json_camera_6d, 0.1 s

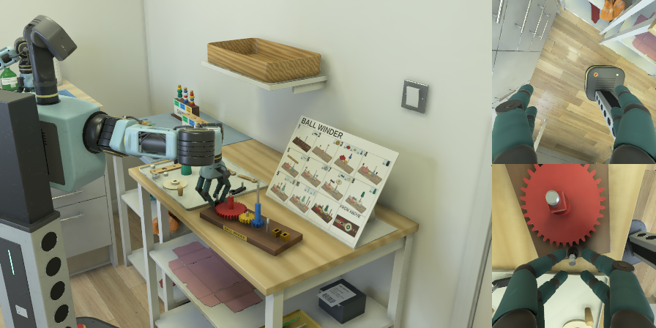R -104 109 1683, 0 92 40, -81 24 -54, 20, tips 19 -18 130, 19 18 131, -19 18 131, -19 -18 131. L -779 -207 1919, 0 92 40, 88 19 -43, 112, tips 19 66 131, 19 -66 131, -19 -66 131, -19 66 131. Base. Camera 1620, 0 -92 -40
{"right": {"position": [-0.104, 0.109, 1.683], "rotation": [0.593, 0.322, -0.738, -0.805, 0.240, -0.542], "gripper": 0.020, "thumb": [0.019, -0.018, 0.130], "index": [0.019, 0.018, 0.131], "middle": [-0.019, 0.018, 0.131], "ring": [-0.019, -0.018, 0.131]}, "left": {"position": [-0.779, -0.207, 1.919], "rotation": [0.469, -0.349, 0.811, 0.883, 0.188, -0.430], "gripper": 0.112, "thumb": [0.019, 0.066, 0.131], "index": [0.019, -0.066, 0.131], "middle": [-0.019, -0.066, 0.131], "ring": [-0.019, 0.066, 0.131]}, "base": [0.000, 0.000, 0.000]}

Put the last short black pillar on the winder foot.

{"right": {"position": [-0.105, 0.086, 1.675], "rotation": [0.593, 0.322, -0.738, -0.805, 0.240, -0.542], "gripper": 0.021, "thumb": [0.019, -0.018, 0.131], "index": [0.019, 0.018, 0.131], "middle": [-0.019, 0.018, 0.131], "ring": [-0.019, -0.018, 0.131]}, "left": {"position": [-0.779, -0.207, 1.919], "rotation": [0.469, -0.350, 0.811, 0.883, 0.188, -0.430], "gripper": 0.112, "thumb": [0.019, 0.066, 0.131], "index": [0.019, -0.066, 0.131], "middle": [-0.019, -0.066, 0.131], "ring": [-0.019, 0.066, 0.131]}, "base": [0.000, 0.000, 0.000]}
